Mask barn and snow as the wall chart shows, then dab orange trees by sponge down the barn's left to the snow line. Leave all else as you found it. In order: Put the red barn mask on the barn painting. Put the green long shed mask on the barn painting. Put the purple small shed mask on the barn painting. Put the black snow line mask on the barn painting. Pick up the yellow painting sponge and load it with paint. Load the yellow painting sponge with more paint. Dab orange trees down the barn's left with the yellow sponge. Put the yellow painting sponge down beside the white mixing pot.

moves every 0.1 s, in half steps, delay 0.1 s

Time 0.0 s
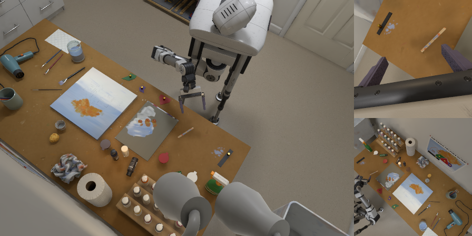C562 R551795415524568431403523490110e500804522

hold
R500498500
R500490500e500490500
R500478500e500478500
R500468500e500466500
R500460500e500458500
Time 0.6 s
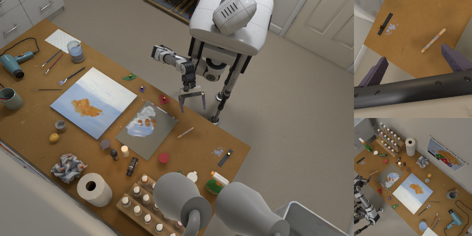C562 R551792415524568431403523490110e500800522

R500450500e500450500
R500442500e500444498
R500438500e500442498
R500444500e500448498
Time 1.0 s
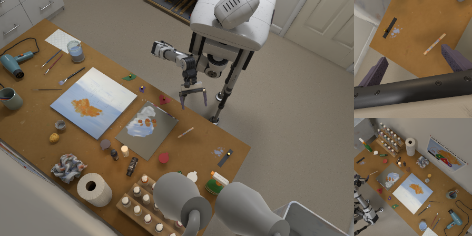C562 R551782415524568431403523490110e500789522

R500458500e500458500
R500462500e500460500
R500454500e500454500
R500452500e500454500
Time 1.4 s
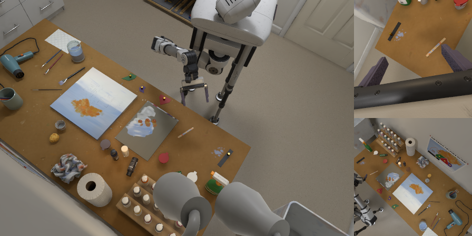C562 R551772415524568431403523490110e500780522

R500456500e500458500
R500464500e500464500
R500464500e500464500
R500466500e500464500
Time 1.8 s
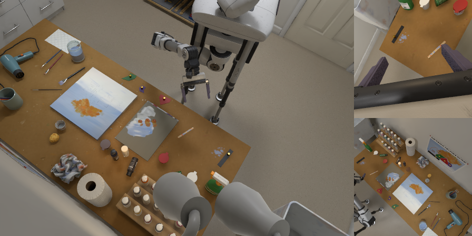C562 R551764415524568431403523490110e500772522

R500460500e500460500
R500460500e500460500
R500460500e500460500
R500460500e500460500
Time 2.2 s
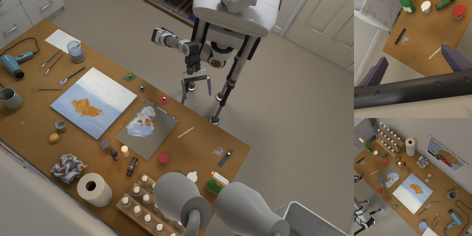C562 R551756415524568431403523490110e500765522

R500460500e500460500
R500460500e500460500
R500460500e500458500
R500456500e500456500
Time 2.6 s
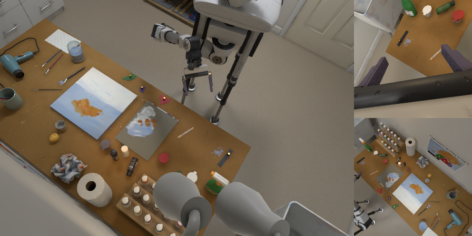C562 R551748415524568431403523490110e500756522

R500456500e500456500
R500460500e500460502
R500468500e500464502
R500478500e499476504
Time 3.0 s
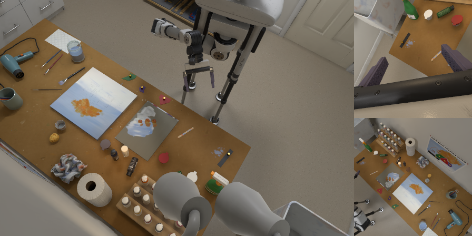C562 R551740415524568431403523490110e500748522

hold
hold
hold
hold
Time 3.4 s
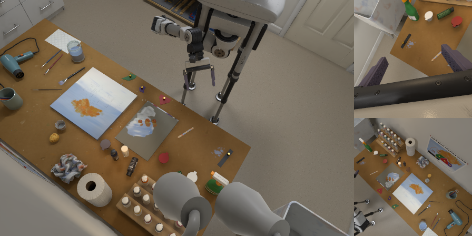C562 R551738415524568431403523490110e500747522

hold
hold
B495498496
B484494489
B470490479
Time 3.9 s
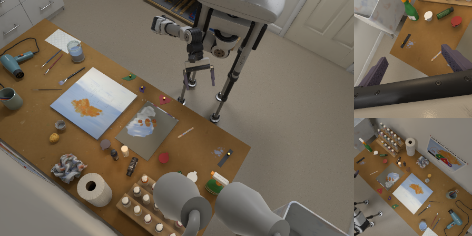C562 R550738418523569431403523491110e499747525

B456486470
B446483463
B439480458
B437479456
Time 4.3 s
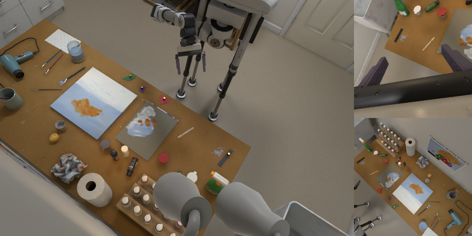C562 R537738445516568429403523500110e498747557

B437480456
B442482460
B449484465
B460487472
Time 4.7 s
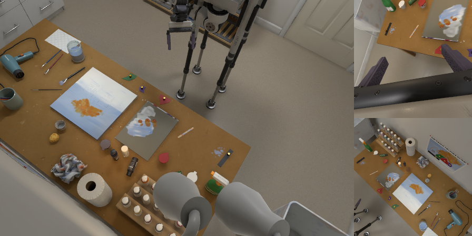C562 R526738479508568427403523511110e499747594

B472490480
B487495490
hold
hold
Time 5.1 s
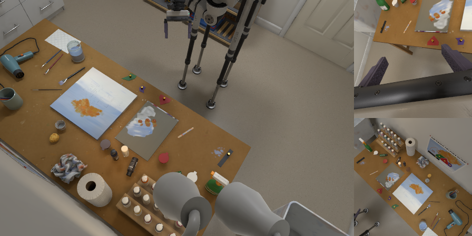C562 R523738490505568427404523515110e501747606

hold
hold
hold
hold
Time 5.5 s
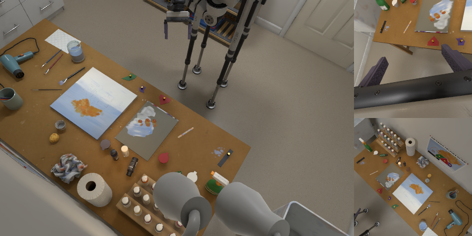C562 R523738489505568427404523515110e501747605

R495516483501512506500
R487530468500526512500
R484540457501534518500
R483540455499536518500
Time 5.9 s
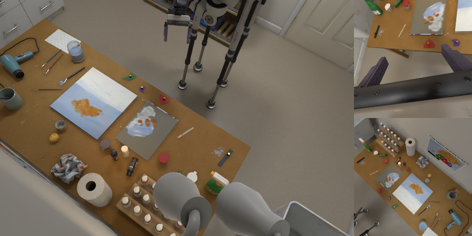C562 R521743484490569428406517528110e501740605

R485540455499536518500
R484542457499536518500
R484542457501536520500
R483544455501536518500e482446408
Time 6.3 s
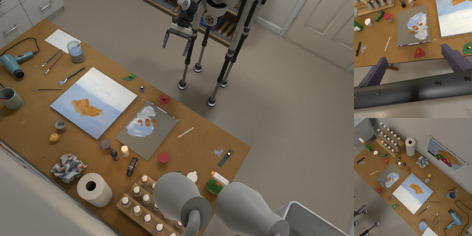C562 R518751476464566434414505551110e501724596

R482558443500534512500e469472384
R482574432497532508500e475476373
R484588433497530506500
R487596441497530504500
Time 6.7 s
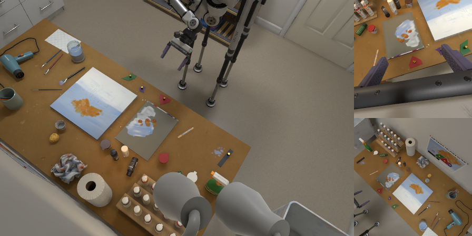C562 R514765463446562443427500568110e497718572

R487604453498530502500
R489608464498528502500
R492604474497526504500
R493596481497524504500
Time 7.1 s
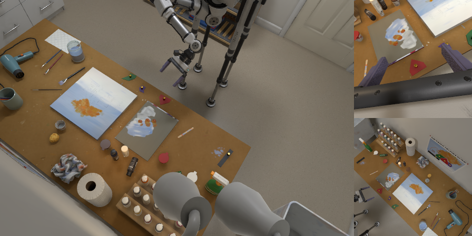C562 R512785456435560454441500581110e494725550

R494584485498522502500
R496572487500520502500e502544436
R498560490500516502500e504536448
R497548491500512502500e504530460
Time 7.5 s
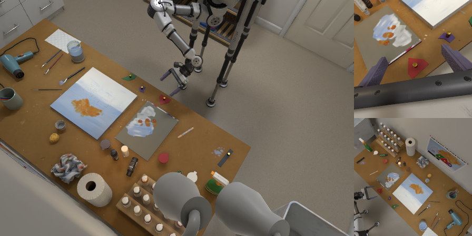C562 R511800453428559462453500588110e494734536

R499528496
hold
hold
hold
hold
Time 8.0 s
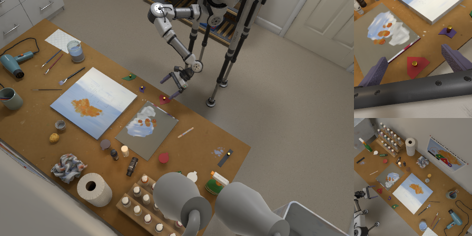C562 R511804452427558464456500590110e495737534

hold
R498522498500500498460
R499542494500500498460
R497558491500500500460
R498558490
R495554491
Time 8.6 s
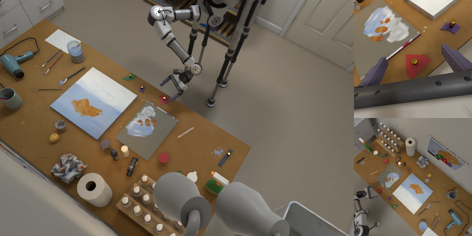C562 R511812451428559464456500590103e495743531

R493546493498500498460
R493536495498500498460
R490526497500500500469
R495514495
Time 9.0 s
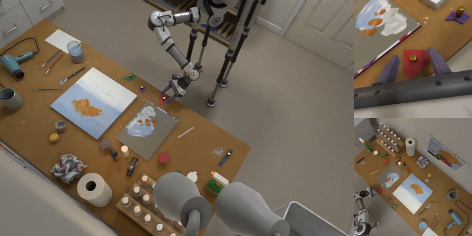C562 R509821450428559464456501590046e494748530

hold
R500500500
R500500502500500500464
hold
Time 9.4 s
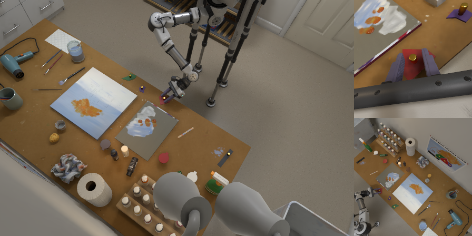C562 R509822449428559464455500590029e495748529

R500500500
hold
hold
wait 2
R490478498e499478508
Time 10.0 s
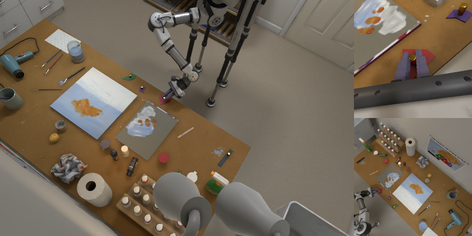C562 R509822449428559464455500590013e495748529

R474456498e497462520
R444446495500502500500
R418452494
R396462492500502500500
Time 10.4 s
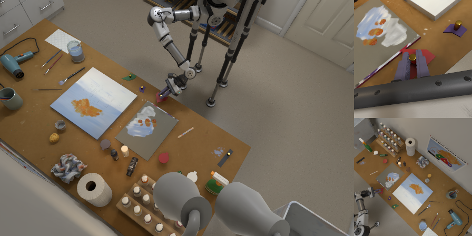C562 R499813449427559465456500590013e493741536

R388468491500502500500
R386476491e496480540
R384480490498502500500e497484534
R384484492498504500500
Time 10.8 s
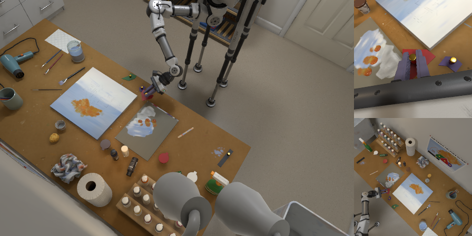C562 R476808447427559466458500591013e492737545

R384484490
R382488490500502500500
R382492490500502500500
R382496490e499510496
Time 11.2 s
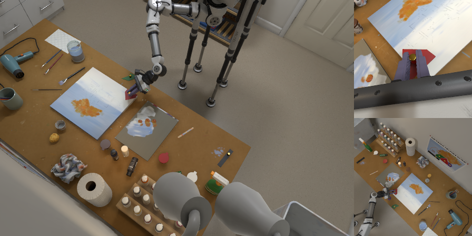C562 R452806445426559468460500592013e491738548

R384498490500502502500e500512486
R384500490500504502500e501518482
R388504491e500526474
R394506492500502500500
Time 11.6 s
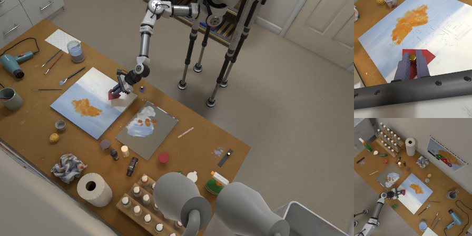C562 R429806443425559469462500592013e491741544

R404510491500502500500
R418514492
R432520492500502500500
R450528494
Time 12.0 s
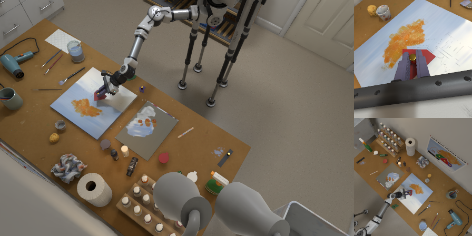C562 R411808441425559470463500593013e492748538

R468532495
R486526498
hold
hold
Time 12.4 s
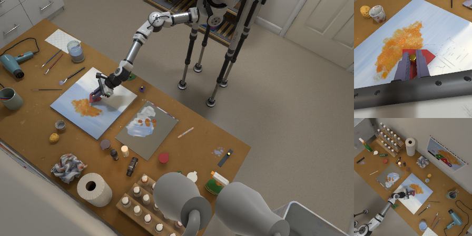C562 R407813441425559470463500593013e493752534

hold
hold
hold
hold
R500500498
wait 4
R500504498500500502500
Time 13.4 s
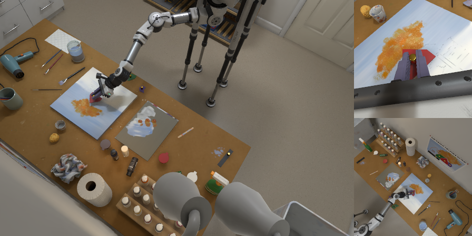C562 R407813440425559470463500593013e493752534

R502510498
R502514498
R500512498
R500510500
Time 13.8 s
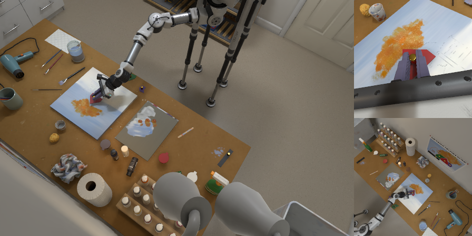C562 R407815440425559470463500593013e493754534

R500512500
R500512500
R500512500
R500512500
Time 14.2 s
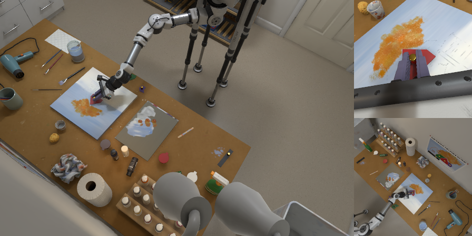C562 R408817440425559470463500593013e493755533

R500512500
R500508500
R500500500
hold
